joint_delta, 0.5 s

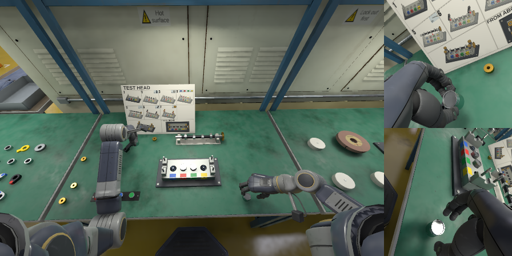R joints 102 68 -124 108 95 -48 -72, 292 -263 59, 0 0 -100, 34 94 0, 46, tips 15 16 124, 23 77 125, 6 77 125, -10 41 66, -22 40 59. L joints 24 21 -18 94 -1 -77 11, 542 285 119, 1 1 -100, -96 -28 -1, 23, tips 15 -29 124, 24 -67 125, 5 -65 125, -10 -42 56, -22 -41 51. Torso joints 652. Base. Camera 111 -2 710, 66 -1 -75, -2 -100 0

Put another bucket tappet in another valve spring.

R500500500500500500500499t500500500l500500499 L386455437610440418602485t503474491i498515495m500512495r500501501l500500500 B500500500
